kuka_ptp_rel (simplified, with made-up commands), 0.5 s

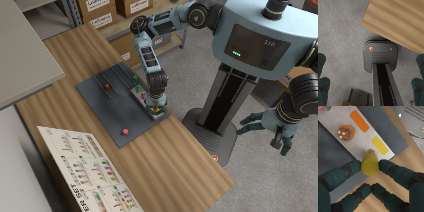R joints 12 61 -29 126 -121 96 109, 358 -272 86, -1 0 -100, -44 90 1, 19, tips 19 -19 130, 19 16 131, -19 7 131, -19 -7 131. L joints 102 37 -76 102 -76 109 -22, 434 126 370, 0 0 -100, 0 -100 0, 112, tips 19 66 131, 19 -66 131, -19 -66 131, -19 66 131. Torso joints 783. Base. Camera 830 -38 965, -48 -22 -85, -48 88 4

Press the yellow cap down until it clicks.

R: GRIP(29.7)
R: SET_thumb({thumb_x 0.0, thumb_y -3.2, thumb_z 1.2})
R: SET_index({index_x 0.0, index_y 6.3, index_z 0.3})
R: SET_middle({middle_x 0.0, middle_y 13.7, middle_z 0.4})
R: SET_ring({ring_x 0.0, ring_y -14.7, ring_z 0.5})
